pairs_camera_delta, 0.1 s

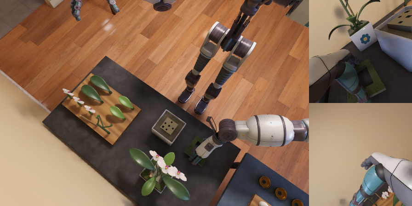R -218 -346 704, 25 97 -8, -96 23 -19, 119, tips 21 -14 152, 30 130 154, 6 130 155. L 257 271 1076, 0 33 95, 65 -72 25, 119, tips 21 14 152, 30 -127 154, 6 -126 155. Base. Camera 1147, 0 -32 -95

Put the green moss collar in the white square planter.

R: position x=+0 y=+0 z=+0 thumb thumb_x=+0 thumb_y=+0 thumb_z=+0 | L: position x=-9 y=-17 z=-31 rotation rx=+0.0 ry=+0.0 rz=-0.2 grip=-13 thumb thumb_x=+0 thumb_y=-18 thumb_z=+4 index index_x=+0 index_y=+9 index_z=+2 middle middle_x=+0 middle_y=+6 middle_z=+0 | base forward=+0 left=+0 turn_left=+0.0
